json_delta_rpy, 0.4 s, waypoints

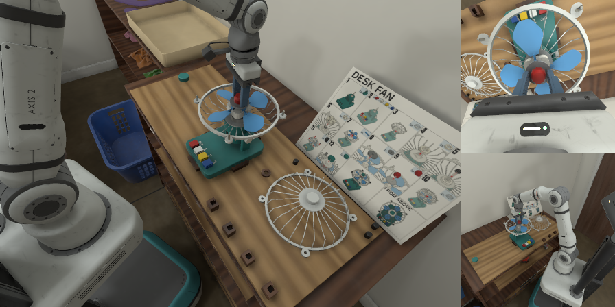R 542 -149 222, 0 0 -100, 54 84 0, 38. Base. Camera 54 -438 674, 53 34 -78, 57 -82 3

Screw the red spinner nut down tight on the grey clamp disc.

{"arm": {"position": {"x": -0.3, "y": 0.9, "z": 0.6}, "rotation": {"roll": 0.0, "pitch": 0.0, "yaw": -0.4}, "grip": 0.23}, "base": {"forward": 0.2, "left": 0.0, "turn_left": 0.0}}
